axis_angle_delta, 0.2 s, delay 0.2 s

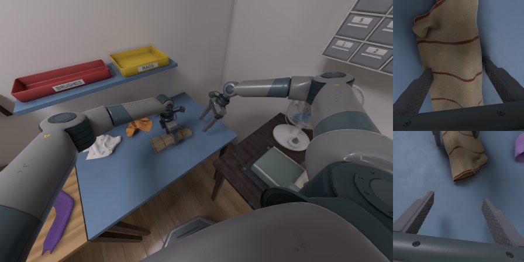R 617 -279 79, 12 51 -85, 98 -22 1, 90. L 638 -85 13, 0 0 -100, -98 -20 0, 97. Base. Head -23 49. Camera 128 -33 650, 60 -25 -76, -38 -92 0

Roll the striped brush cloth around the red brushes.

right position: 0.0 0.0 0.0
left position: 0.4 0.1 -0.1; rotation: -0.20 0.98 -0.06 0.2; gripper: 9.7
base: 0.0 0.0 0.0
